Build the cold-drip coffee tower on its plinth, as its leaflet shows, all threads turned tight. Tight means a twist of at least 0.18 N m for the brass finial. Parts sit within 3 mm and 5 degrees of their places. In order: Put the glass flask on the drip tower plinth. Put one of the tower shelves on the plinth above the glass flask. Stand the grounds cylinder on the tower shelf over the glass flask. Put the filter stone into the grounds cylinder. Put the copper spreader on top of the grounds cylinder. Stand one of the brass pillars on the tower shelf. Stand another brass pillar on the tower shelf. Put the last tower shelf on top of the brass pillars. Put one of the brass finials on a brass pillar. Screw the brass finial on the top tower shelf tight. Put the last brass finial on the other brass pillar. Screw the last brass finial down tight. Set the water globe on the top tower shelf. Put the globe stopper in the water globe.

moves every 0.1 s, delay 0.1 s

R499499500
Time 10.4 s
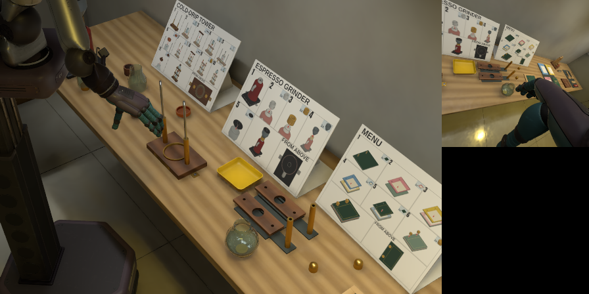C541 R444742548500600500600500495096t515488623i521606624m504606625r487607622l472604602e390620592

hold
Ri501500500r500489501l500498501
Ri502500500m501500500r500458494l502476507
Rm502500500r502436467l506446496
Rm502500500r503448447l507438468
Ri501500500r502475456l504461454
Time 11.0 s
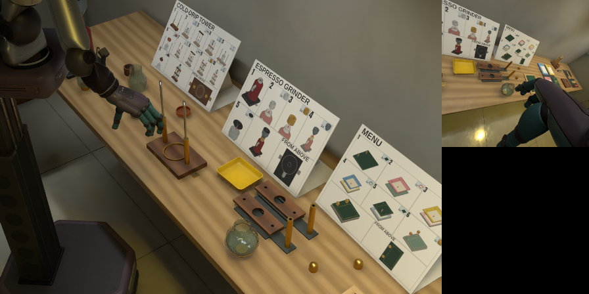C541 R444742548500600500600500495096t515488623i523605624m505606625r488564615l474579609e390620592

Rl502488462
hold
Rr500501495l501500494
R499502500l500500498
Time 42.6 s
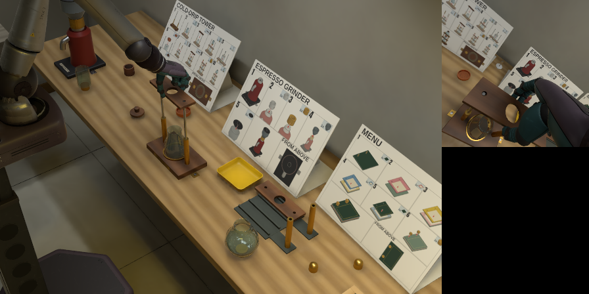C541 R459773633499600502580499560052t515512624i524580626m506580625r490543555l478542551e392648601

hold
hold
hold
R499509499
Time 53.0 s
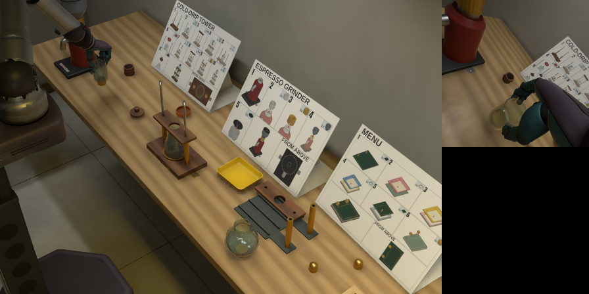C541 R383806720500600500548500587049t515513624i524578625m506578625r490541557l478542552e344683651

R555487457500507500500r500502499
R555488456500507500500
R555488457500507500500
R556488457499507500500
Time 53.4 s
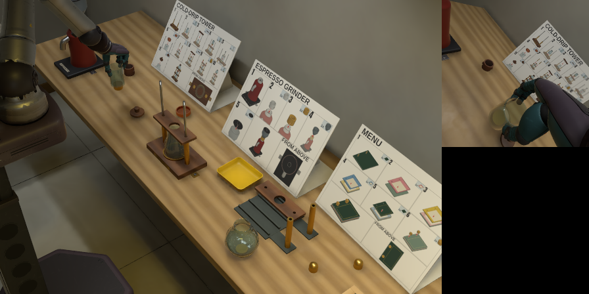C541 R402802707500600500555500583049t515513624i524578625m507578625r490543556l478542551e355676649

R555487457499507500500
R555487457500507500500
R555487456500507500500
R555488456500507500500
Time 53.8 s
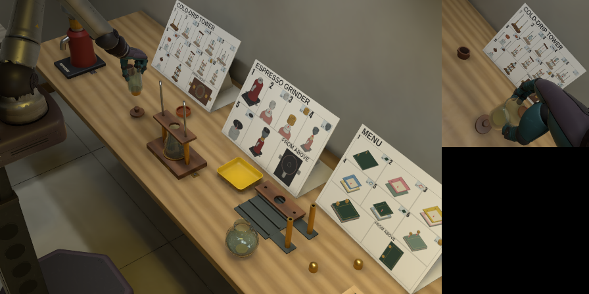C541 R421798693500600500562500578049t515513624i524578625m507578625r490543556l478542551e369670644

R555488457500507500500
R556488457500507500500e543490472
R555487457500507500500
R555487455500507500500
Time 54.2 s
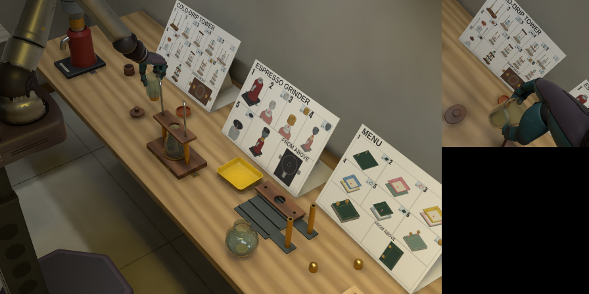C541 R440794679500600500568500573049t515513624i524578625m507578625r490543556l478542551e384666636

R554486455500507500500
R552486453500507500500
R550486452500507500500
R546486449500507500500
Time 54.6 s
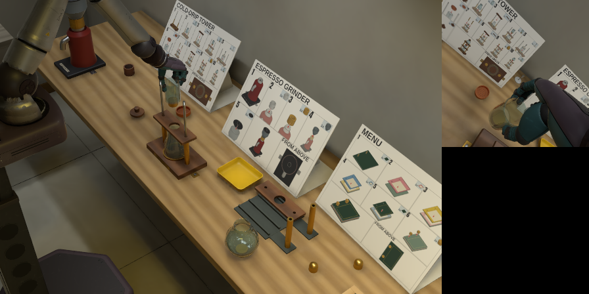C541 R456791667500600500573501568049t515513624i524578625m507578625r490543556l478542551e399663623

R541485446500507500500
R528485447500506500500
R509485451500505500500
R489488457e487484484
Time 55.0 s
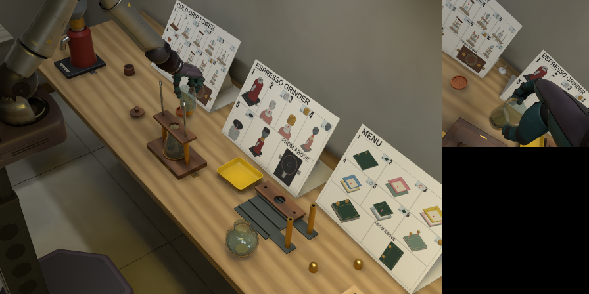C541 R471786648499600499579501562049t515513624i524578625m507578625r490543556l478542551e409660606

R472490462e476482498
R466495469500501500500e475486506
R470502476e482492509
R480505485e491498509
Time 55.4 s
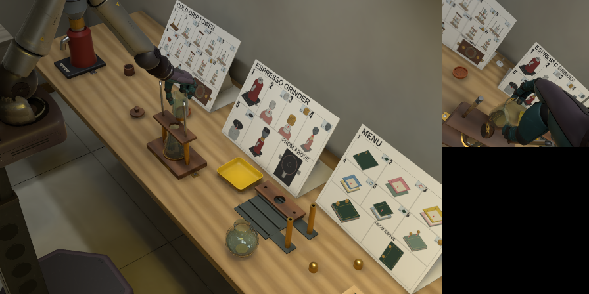C541 R463783636500600500580500560049t515513624i524578625m507578625r490543556l478542551e404655602

R490505492e497501506
R496502496e500501502
hold
hold
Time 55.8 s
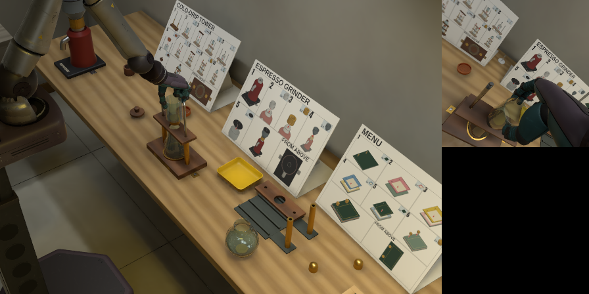C541 R460785633500600500580501560049t515513624i524578625m507578625r490543556l478542551e401654605

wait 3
R499499500
R498500500
Rt502518497
hold
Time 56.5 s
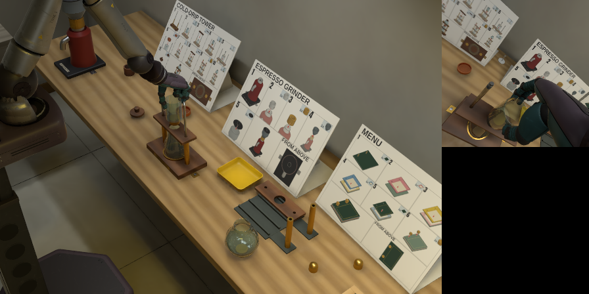C541 R459785633499600500580501560049t515513624i524578625m507578625r490543556l478542551e401654605

hold
R499503498
R498506498501500500500
R498509498
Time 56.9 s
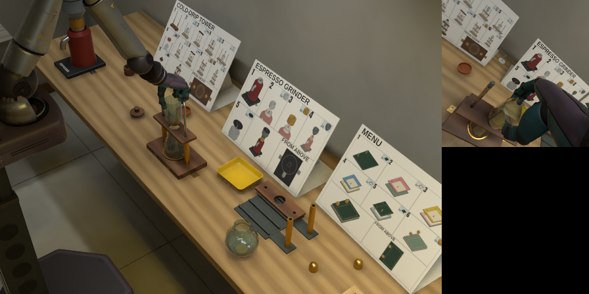C541 R459785633499600500580501560049t516513624i524578625m507578625r490543556l478542551e401654605

R499510499
R499512499
R500513499
R500514499
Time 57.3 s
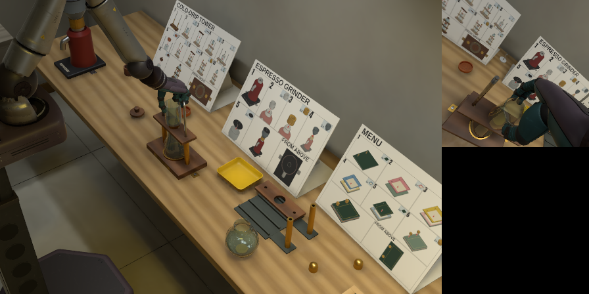C541 R459789633499600500580500560049t516513624i524578625m507578625r490543556l478542551e403657608

R499513499
R499509499
hold
hold
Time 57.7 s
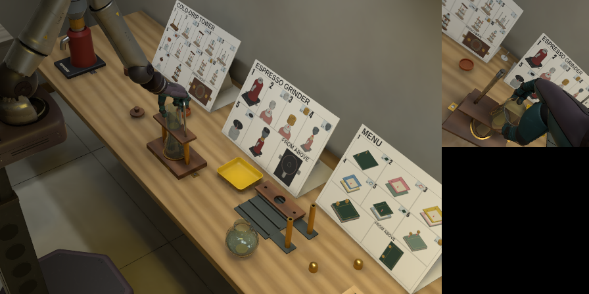C541 R459793633499600500580500560049t516513624i524578625m507577625r490543556l478542551e406660612

hold
Rt500509499i499495499m500496499
R500499499t499500500i500499500m500499500
Rt500498500i500502500m500502500
R499497499t500496500i500504500m500504500
R499491499t500492500i500511500m500511500r500499502l500499501
R499483499t499492500r500497503l501498505
R500476499t499496500i500506500m500506500r500498506l500499503
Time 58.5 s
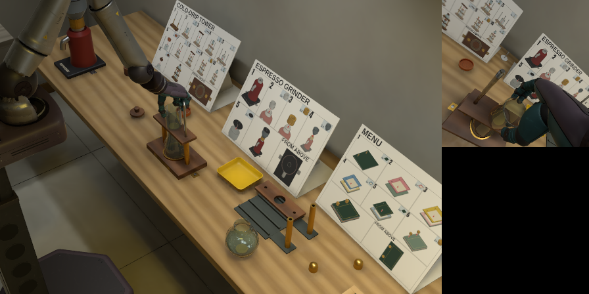C541 R459793633499600500580500560059t516509624i524583625m507582625r490543556l478542551e405660611

R499474499t499500500r500499504l501498504
R500480499l501498503
R500488499r500500502
Rr500500502l500500502
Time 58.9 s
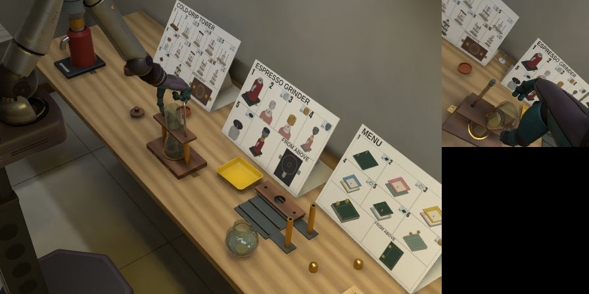C541 R459785633499600500580500560069t515505624i524589625m507588625r490541561l479539556e401654605

Rr500500502
Rr500500502l500500501
Rr500500502l500500502
Rm500499500
Rt500496500i498505500m499489498
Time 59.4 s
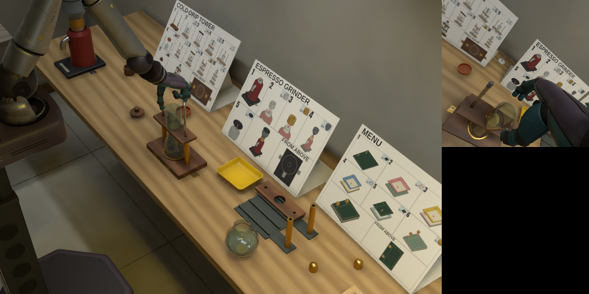C541 R459784633499600500580500560068t515505624i524589625m507588625r490540565l478539559e401654604

Rt500490500i495511500m498467481
Rt500485499i494512499m499460463r500500501
Rt500487498i493511498m501470457
Ri496507498m501486471
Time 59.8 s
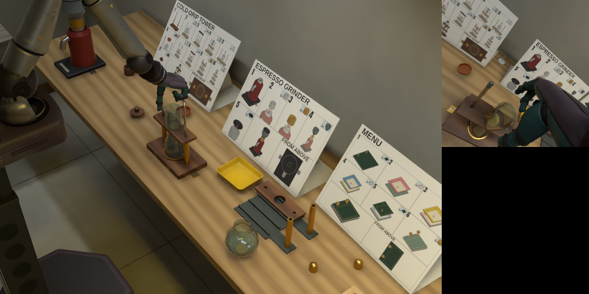C541 R459784633499600500580500560067t515493624i519600625m505551598r490540566l478539560e401654604

Rm501496488
Rm500499493
Rt500499500
hold
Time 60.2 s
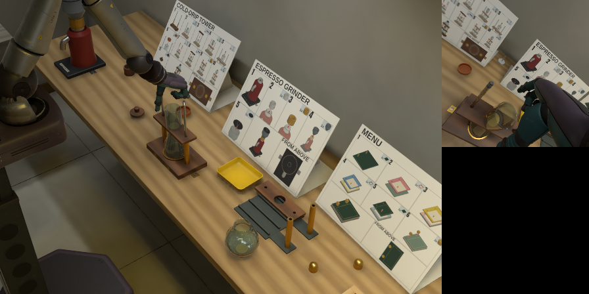C541 R459784633499600500580500560071t515488623i516606624m506544576r490540566l478539560e401654604

hold
hold
R509497506t500511502i499490502
R520494513500501500500t500518502i499482502
R534489520t500517501i500483501
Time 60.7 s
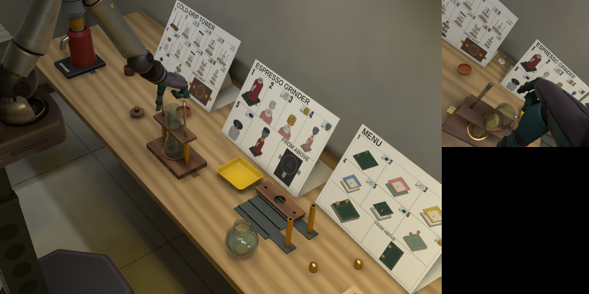C541 R460784634499600500580500560065t515492624i515600625m506544574r490540566l478539560e401654604

R543487522500502500500t500512500i500488500
R550484520500503500500t500512500i500489500
R554482516501504499500t500515500i500487500
R556480509501504499500t500514500i500488500
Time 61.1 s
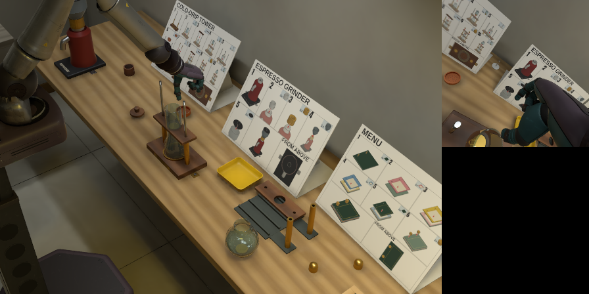C541 R474780642499600499581501558037t515511624i515582625m506544574r490540566l478539560e410656595

R556480503501503499500t500510500i500495500
R551482497501503500500t500501500i500495500
R545485492t500502500i500496500
R535489491t500500499
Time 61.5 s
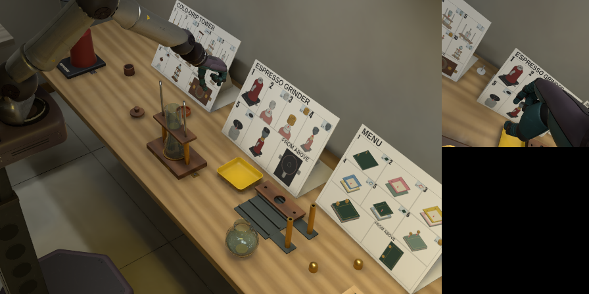C541 R493774643499600500584501555022t515521625i515573625m506544574r490540566l478539560e423665577

R526492491500501499500t501508499i501492499m500500498r500500499l501501498
R515495494t500502500i500497500m501500500r500499500l501500499
Rt501508499i501492498m500500499r500500498l500500498
Rt499498500i499503500m500500501r500500501l500500501
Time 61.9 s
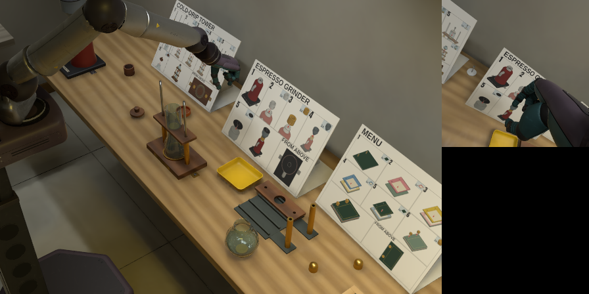C541 R501772640499600500584500554015t515525624i516567625m507544573r490540566l479539559e427671571

R499499500
Rt499496501m500500501
hold
hold
hold
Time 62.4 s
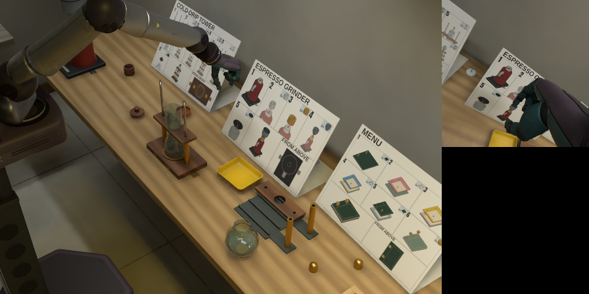C541 R501772641500600500584500554018t515524625i515570625m506544574r490540566l479539560e427671571

R498499500
hold
hold
R499499500
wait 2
B502502500
B507509500
B515520499
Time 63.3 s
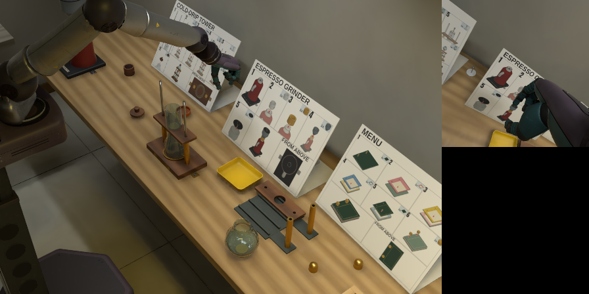C541 R501771641500600500584500554018t515524625i515570625m506544574r490540566l479539560e427671571

B524532499
R498500504500500500500 B531540499
R499500502 B535546499
B538550499
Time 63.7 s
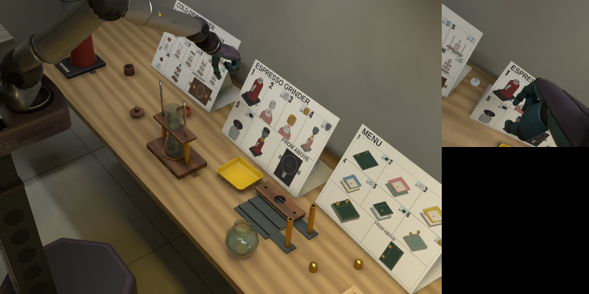C541 R502771659500600500584500554018t515524625i515570625m506544574r490540566l479539560e427671586

B539551499
B538549499
B534545499
B529539499
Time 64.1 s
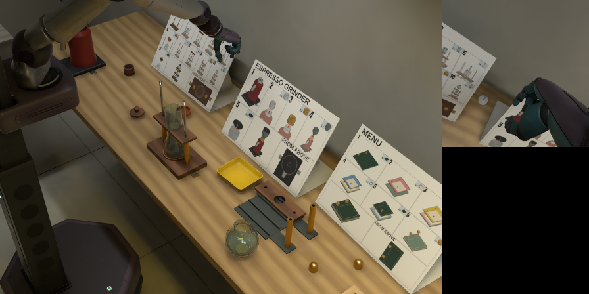C541 R502772682500600500585500553018t515524625i515570625m506544574r490540566l479539560e428671612

B523531499
B516520499
B507509500
R500499497
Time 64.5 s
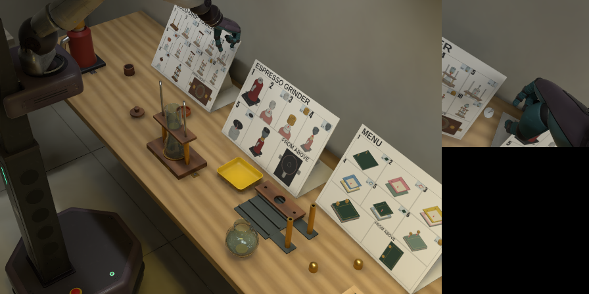C541 R503772699500600500585500553018t515524625i515570625m506544574r490540566l479539560e428671629

hold
hold
hold
hold
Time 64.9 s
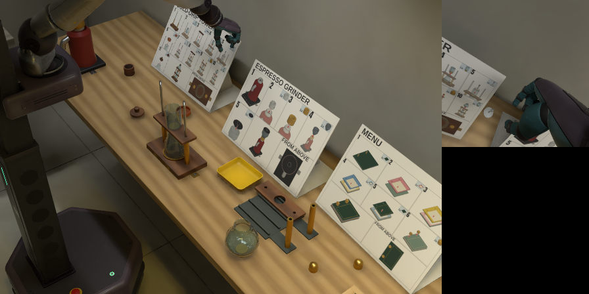C541 R503771698500600501585500553018t515524625i515570625m506544574r490540566l479539560e428671629

hold
hold
R504513501
R510529503
R516548506500501500500
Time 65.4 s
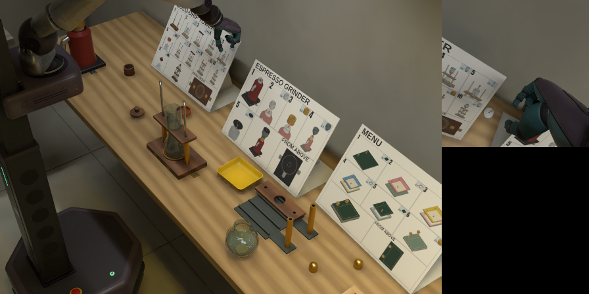C541 R503772699500600501585500553018t515524625i515570625m506544574r490540566l479539560e428671630

R520559506
R522564507
R522565507499501499500e526551523
R522563507e524555520
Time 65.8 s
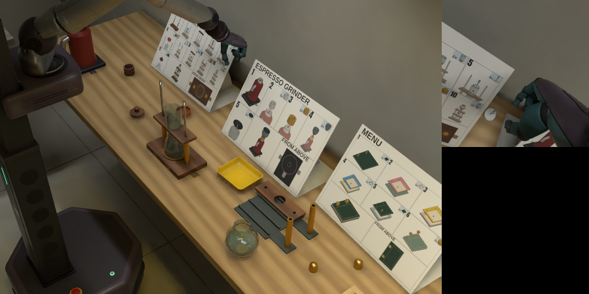C541 R509790701499600501585501552018t515524625i515570625m506544574r490540566l479539560e436683636

R520561506e520555519
R518556505500501499500e516553516
R515549505
R511540504
